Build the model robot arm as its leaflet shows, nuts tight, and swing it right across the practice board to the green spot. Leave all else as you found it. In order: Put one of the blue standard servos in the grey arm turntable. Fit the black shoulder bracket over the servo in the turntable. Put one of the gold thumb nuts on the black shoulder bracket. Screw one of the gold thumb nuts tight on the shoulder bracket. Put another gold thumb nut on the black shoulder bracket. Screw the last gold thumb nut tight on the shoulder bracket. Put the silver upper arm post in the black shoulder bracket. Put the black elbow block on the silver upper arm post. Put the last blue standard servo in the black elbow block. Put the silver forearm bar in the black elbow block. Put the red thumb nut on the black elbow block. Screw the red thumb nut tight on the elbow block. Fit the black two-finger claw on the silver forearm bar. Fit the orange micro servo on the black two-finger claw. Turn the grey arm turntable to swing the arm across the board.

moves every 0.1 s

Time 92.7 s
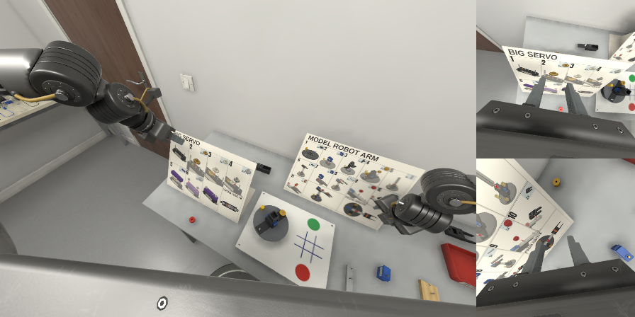C550 R633645306535588531539516409045e657551256 L447595351528587541583500444039e370525304 E505550

R548500498498477493500
R547500501498476494500
R546502505499475496500
R548506509499474499500
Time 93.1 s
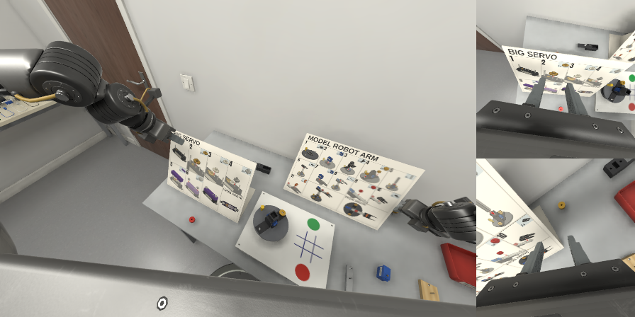C550 R656646306530587540571508430047e661555229 L447595351528587541583500444039e370525304 E505550

R549510513500473501500
R546515519500473502500
R540523524501476503500
R531531527501480504500
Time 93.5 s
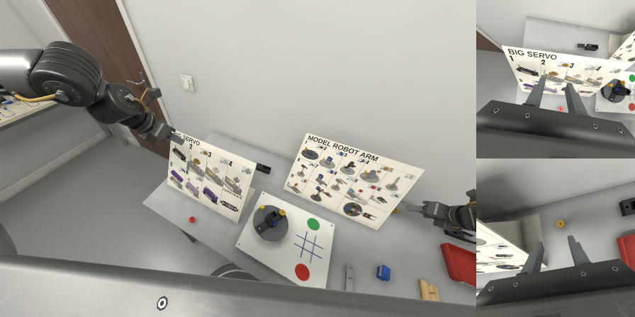C550 R675652313511588547591509461047e661555230 L447595351528587541583500444039e370525305 E505550

R520537525500486503500e496513548
R509537520500492502500e495520542
R501532512
R499521507
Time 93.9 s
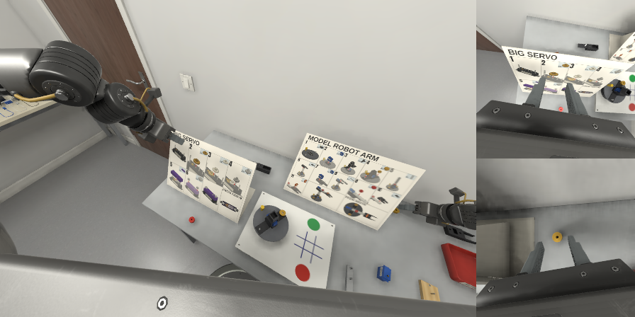C550 R681667320502588548596512473047e659561246 L447595351528587541583500444039e370525304 E505550

R498512504
R498506502500500500500
R498503502
hold
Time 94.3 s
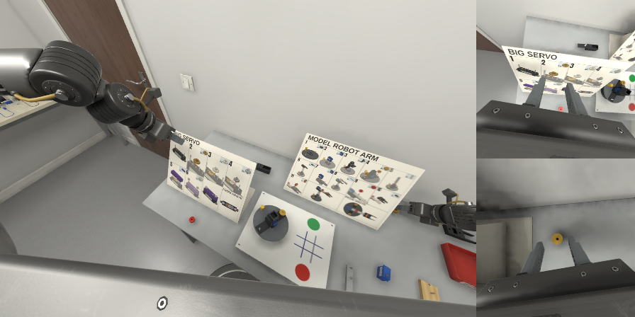C550 R681670321502588548596512473047e658563249 L447595351528587541583500444039e370525304 E505550

hold
hold
R500504501
R501508502
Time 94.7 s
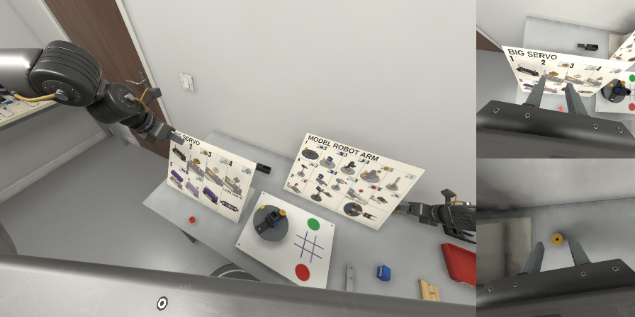C550 R681671322502588548596512473047e658564250 L447595351528587541583500444039e370525304 E505550

R500510503
R500510503
R500511502
R500509502
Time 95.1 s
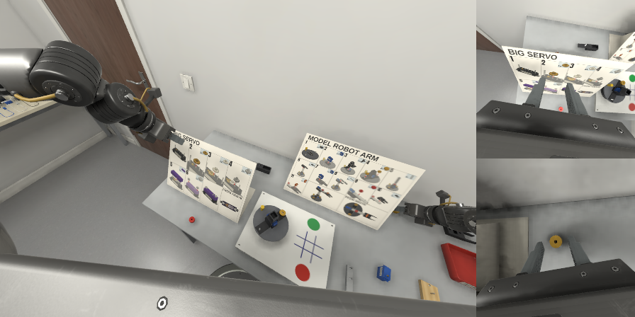C550 R681676323502588548596513473047e657567253 L447595351528587541583500444039e370525304 E505550

R499509503
R500507502
R500505501
hold
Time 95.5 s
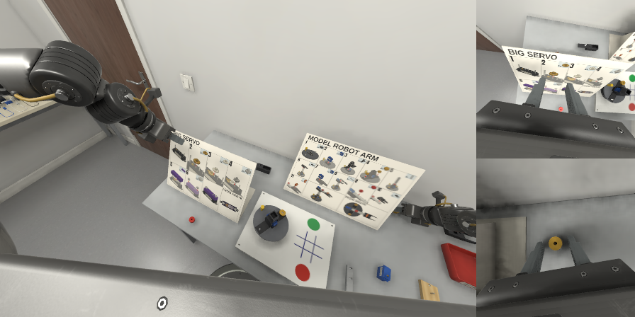C550 R681679324502588548596513473047e656570255 L447595351528587541583500444039e370525304 E505550

hold
R500499500500500500460
R500499500500500500460
R500500500500500500460
R500500500500500500464
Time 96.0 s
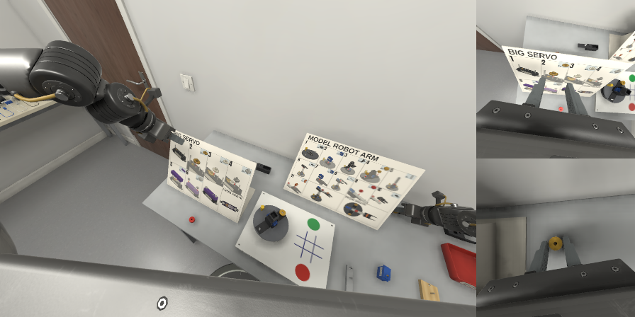C550 R681678324502588548596513473025e656570255 L447595351528587541583500444039e370525304 E505550

hold
hold
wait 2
R500486499
R498472496500498500500
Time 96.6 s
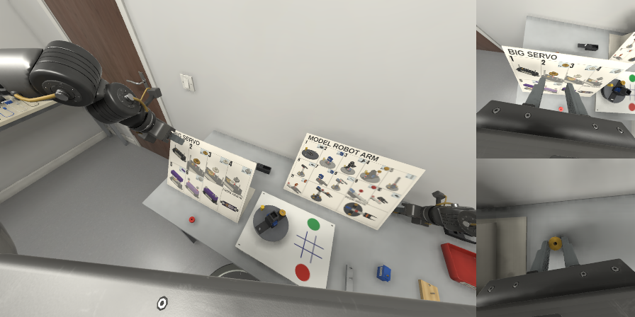C550 R681677323502588548596512473024e656568254 L447595351528587541583500444039e370525304 E505550

R491465484499492501500
R482467472498486502500
R472472468498483502500
R465478470498481502500
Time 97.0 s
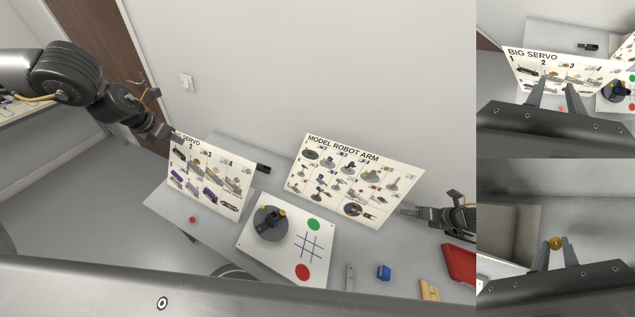C550 R676664316495589546598513486024e660558239 L447595351528587541583500444039e370525304 E505550

R459482473499480502500
R454485476499480502500
R449487480499481501500
R444489481500480501500
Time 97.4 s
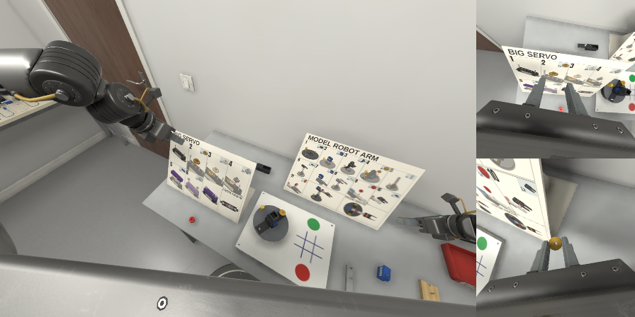C550 R655656304480589541598514517024e661555226 L447595351528587541583500444039e370525304 E505550

R444490485500481501500
R443491487500482501500
R442492490500483501500
R442493492500483500500
